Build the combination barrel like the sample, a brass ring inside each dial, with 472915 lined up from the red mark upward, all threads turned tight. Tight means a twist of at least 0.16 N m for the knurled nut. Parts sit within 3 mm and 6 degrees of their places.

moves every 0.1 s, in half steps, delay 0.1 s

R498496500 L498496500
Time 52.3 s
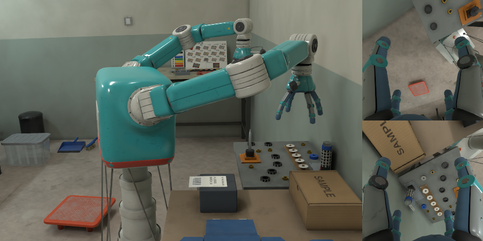C516 R589580541500600501476499597126t500427623i572500623m500572623r428500623e540540489 L565570669500600500524500403126t500573623i573500623m500427623r427500623e502529704

E490506
E466519
E432538
L498498498 E400556
R498498498 E380568
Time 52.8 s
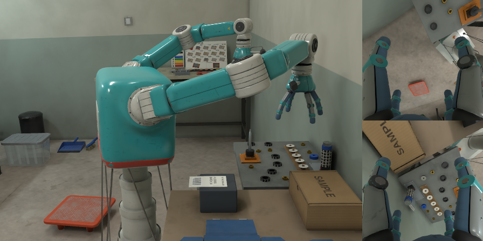C516 R589580541500600501476499597126t500427623i572500623m500572623r428500623e540540489 L565570669500600500524500403126t500573623i573500623m500427623r427500623e502529704

E377570
E393561
E424543
hold
hold
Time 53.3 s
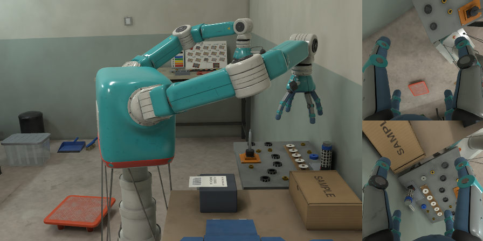C516 R589580541500600501476499597126t500427623i572500623m500572623r428500623e540540489 L565570669500600500524500403126t500573623i573500623m500427623r427500623e502529704

hold
hold
hold
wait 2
R484492494500494500500
R467484483500486500500
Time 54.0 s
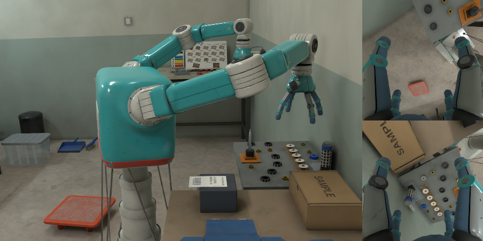C516 R589580541500600501475499597126t500427623i572500623m500572623r428500623e540540489 L565570669500600500524500403126t500573623i573500623m500427623r427500623e502529704

R443474467499476499500
R420466454500466500500
R404466447500460500500
R402470445499458501500
R410478450500460503500
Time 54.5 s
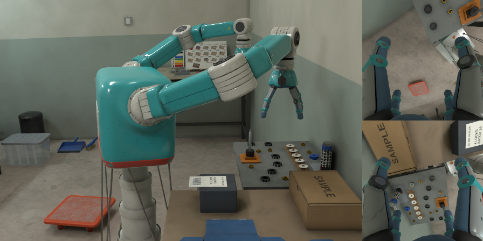C516 R573574531501600500453500588126t500427623i572500623m500572623r428500623e528538477 L565570669500600500524500403126t500573623i573500623m500427623r427500623e502529704

R423484456500466503500
R443492467500476500500
R464496480500486500500
R483496492
hold
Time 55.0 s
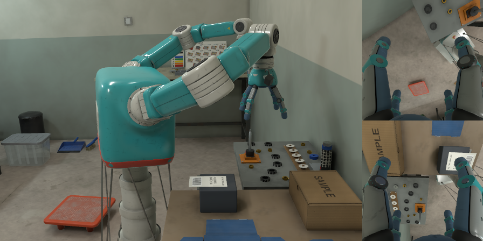C516 R555571521501600500431501572126t500427623i572500623m500572623r428500623e513538466 L565570669500600500524500403126t500573623i573500623m500427623r427500623e502529704

hold
R499498499
R499498499500498500500
B500500505
R500498500500500500500 B500500514
B500500526
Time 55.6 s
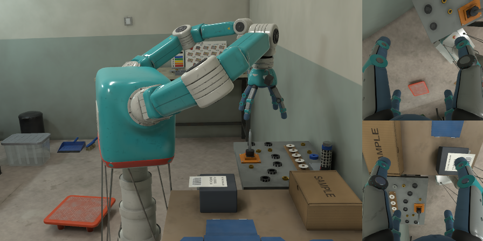C516 R555571521500600500430500571126t500427623i572500623m500572623r428500623e513538466 L565570669500600500524500403126t500573623i573500623m500427623r427500623e502529704

L496496502 B500501537
R499496501 B500502545
L500498503 B500503553
L500500503 B500505561
R500498503 B500506567
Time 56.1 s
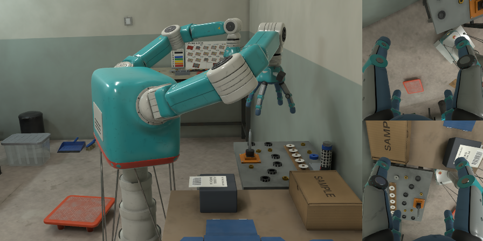C516 R565571534500600500421500562126t500427623i572500623m500572623r428500623e531538474 L554570683500600500537500407126t500573623i573500623m500427623r427500623e487529709

B500509571
B500511575
L498496501 B501513579
B502516582
R499498503 B502518580
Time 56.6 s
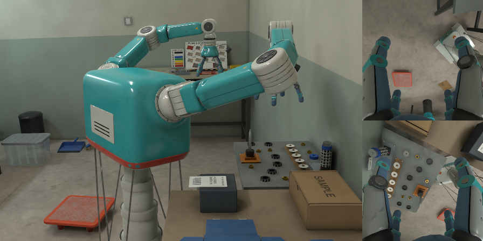C516 R578571565500600500408500539126t500427623i572500623m500572623r428500623e561538498 L528570705500600500560500420126t500573623i573500623m500427623r427500623e456529713

B502521573
B502523568
B501526564
L500500502 B501528558
B500530556
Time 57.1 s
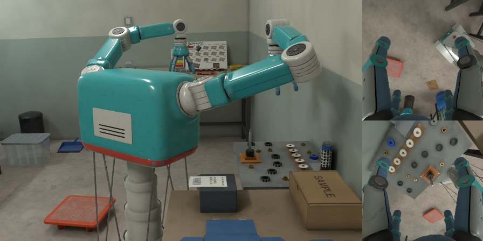C516 R584571602500600500401500511126t500427623i572500623m500572623r428500623e587538533 L495570722500600500581500441126t500573623i573500623m500427623r427500623e425529708

B500532547
R500498498 B500534539
L500496498 B499536531
R500498500 B499538516
B498538512
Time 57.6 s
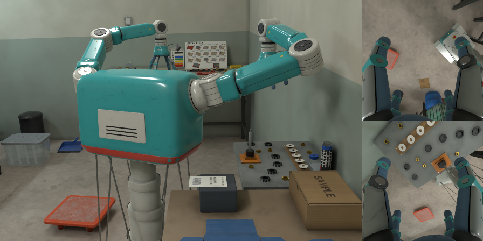C516 R582571626500600500400500492126t500427623i572500623m500572623r428500623e598538558 L474570728500600500590500457126t500573623i573500623m500427623r427500623e407529702

L498494496 B499539504
L500498498 B506540498
R500498498 B519540495
R502500504 B532539484
B542538480
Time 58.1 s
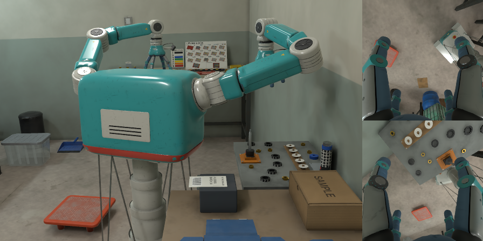C516 R582571634500600501401500487126t500427623i572500623m500572623r428500623e602538570 L468569730500600501592500461126t500573623i573500623m500427623r427500623e403529703

L504500502 B551537479
L500496498 B557536478
B559535478
B558534478
B554533478
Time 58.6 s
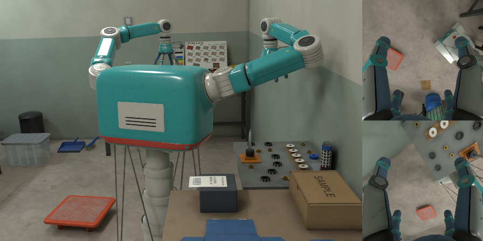C516 R593571664500600500401500486126t500427623i572500623m500572623r428500623e613538597 L479570760500600500593500462126t500573623i573500623m500427623r427500623e414529730

B547532477
B536532477
R499496494 B523532477
B510532476
B500498523
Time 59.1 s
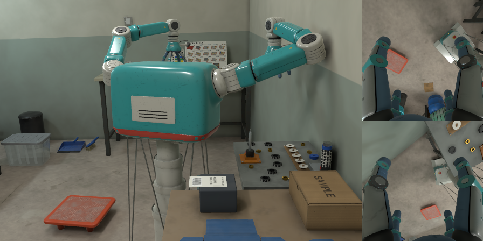C516 R602571682500600499401500490126t500427623i572500623m500572623r428500623e619538613 L492571782500600500591499459126t500573623i573500623m500427623r427500623e425529752

R498496496
L496514524
R504502502
R501494478
hold
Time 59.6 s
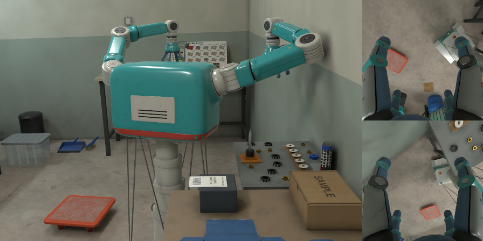C516 R601572687500600500401500486126t500427623i572500623m500572623r428500623e620538619 L486571781500600500593500463126t500573623i573500623m500427623r427500623e420529750

hold
hold
hold
hold
B500500500
